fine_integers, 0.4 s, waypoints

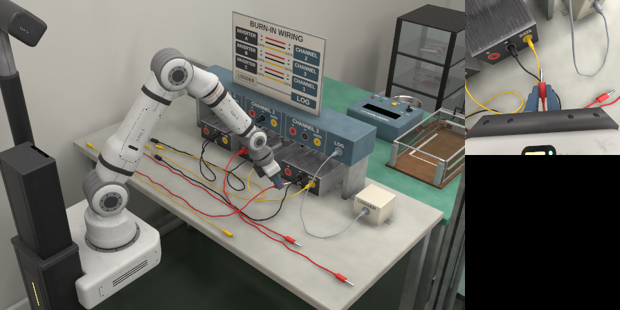R 588 -212 104, 39 -18 -90, -42 -91 0, 14. Camera -623 -1156 1173, 61 59 -53, 69 -73 -1
58803,-21233,10401,29070,-6383,6588,1381

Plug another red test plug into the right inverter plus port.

65860,-13987,7696,30567,-709,6969,25
